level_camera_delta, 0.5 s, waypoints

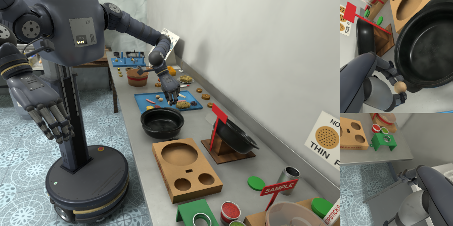R -270 318 430, 0 100 0, 88 0 -48, 96, tips 15 -12 123, 21 106 124, 4 106 125, -13 107 122, -28 104 102. L 41 479 917, 21 97 13, -54 0 84, 19, tips 16 -28 125, 23 -62 126, 6 -62 125, -10 -40 62, -21 -39 56. Base. Camera 582, 4 51 86, 100 -8 0

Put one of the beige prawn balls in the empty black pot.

R500500500500500500500 L495543447500478499485t500496499i500501499m500502499r500500500l500500500 B500500500
